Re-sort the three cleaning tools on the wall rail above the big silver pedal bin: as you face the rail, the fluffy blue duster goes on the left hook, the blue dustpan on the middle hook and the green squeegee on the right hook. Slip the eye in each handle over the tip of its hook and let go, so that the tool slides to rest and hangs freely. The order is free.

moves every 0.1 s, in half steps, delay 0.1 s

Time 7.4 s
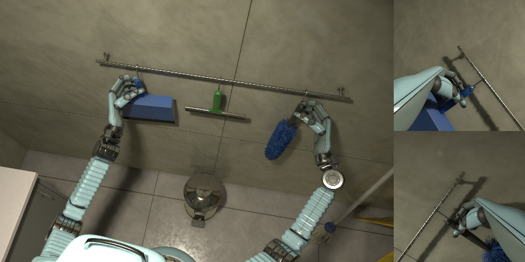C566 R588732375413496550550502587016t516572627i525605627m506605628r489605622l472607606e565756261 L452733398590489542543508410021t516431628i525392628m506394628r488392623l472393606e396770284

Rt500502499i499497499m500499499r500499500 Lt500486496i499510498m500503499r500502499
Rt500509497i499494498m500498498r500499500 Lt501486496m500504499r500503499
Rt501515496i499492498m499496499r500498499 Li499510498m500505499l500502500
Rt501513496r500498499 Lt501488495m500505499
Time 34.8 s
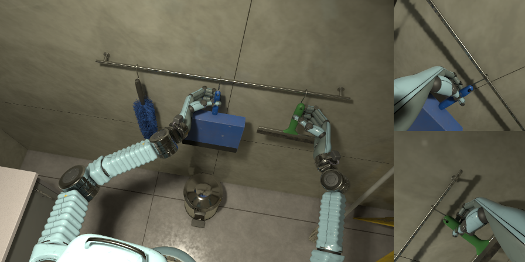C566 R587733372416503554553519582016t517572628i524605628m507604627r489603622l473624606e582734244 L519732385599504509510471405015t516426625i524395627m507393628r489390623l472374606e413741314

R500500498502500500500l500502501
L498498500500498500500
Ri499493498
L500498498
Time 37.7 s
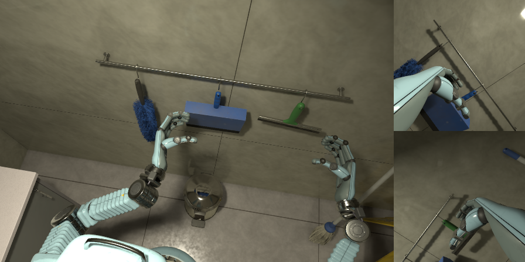C566 R600729338416495554554500584070t516546628i524632628m507632627r489633623l472635606e573750224 L496729357596495527527498404070t516454628i525368627m506367627r488367622l472365606e401768289

hold
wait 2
R500500502
L498500500
R498500500
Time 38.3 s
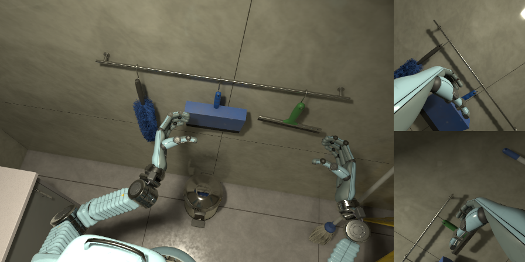C566 R600729338416495554554500584070t516546628i524632628m507632627r489633623l472635606e573750224 L496728357596495527527498404070t516454628i525368627m506367627r488367622l472365606e401768289

hold
hold
hold
hold
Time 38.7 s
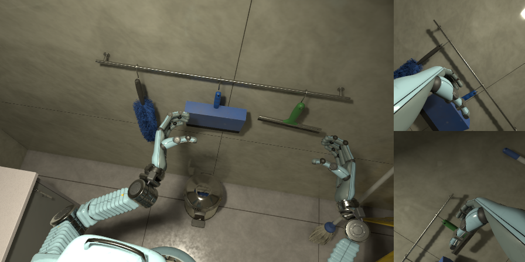C566 R600729338416495554554500584070t516546628i524632628m507632627r489633623l472635606e573750224 L496729357596495527527498404070t516454628i525368627m506367627r488367622l472365606e401768289

hold
hold
hold
hold
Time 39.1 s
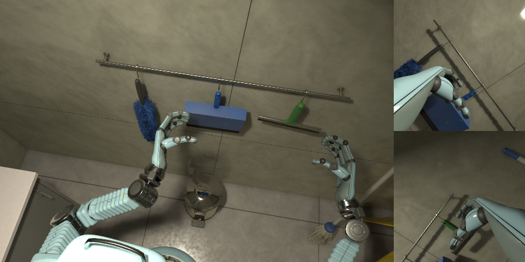C566 R600729338416495554554500584070t516546628i524632628m507632627r489633623l472635606e573750224 L496729357596495527527498404070t516454628i525368627m506367627r488367622l472365606e401768289

done
